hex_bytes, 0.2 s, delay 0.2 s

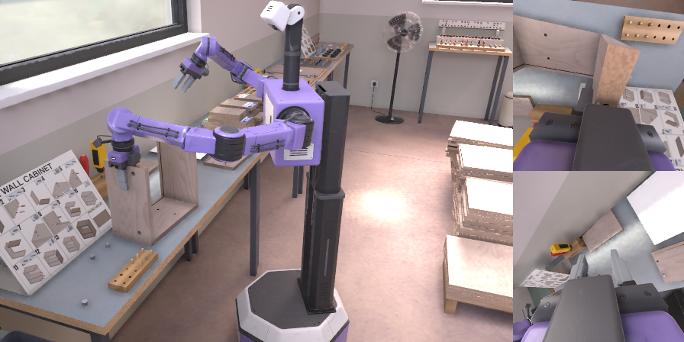R -318 487 1890, -60 80 -3, 57 45 69, 44. L -405 652 1299, -1 100 0, -41 0 -91, 22. Base. Camera 1663, 0 42 91, 100 -1 0

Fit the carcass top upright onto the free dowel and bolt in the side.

8008008008008008008798097FE82C800800800FFF800800800
